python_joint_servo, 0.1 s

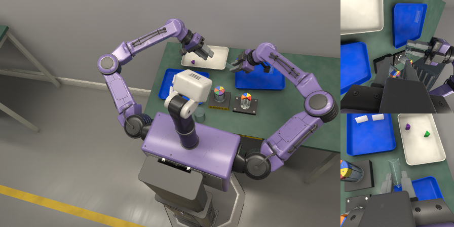R joints 121 35 58 94 -16 -57 -52, 529 -26 117, 0 65 -76, 99 13 11, 21. L joints 121 49 67 96 -14 -72 52, 521 99 180, 0 -70 -71, 0 -71 70, 34. Torso joints 592. Base. Camera -252 -227 1257, 35 31 -88, 37 -91 -17
right.servo_j([2.113, 0.608, 1.008, 1.645, -0.278, -0.996, -0.905])
right.gripper.move(0.021)
left.servo_j([2.111, 0.862, 1.162, 1.674, -0.245, -1.256, 0.911])
left.gripper.move(0.034)
torso.move(0.592)
base.move(0.000, 0.000, 0.000)

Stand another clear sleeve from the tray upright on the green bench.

right.servo_j([2.106, 0.607, 1.011, 1.671, -0.221, -0.912, -0.813])
right.gripper.move(0.017)
left.servo_j([2.090, 0.752, 1.171, 1.668, -0.283, -1.146, 0.935])
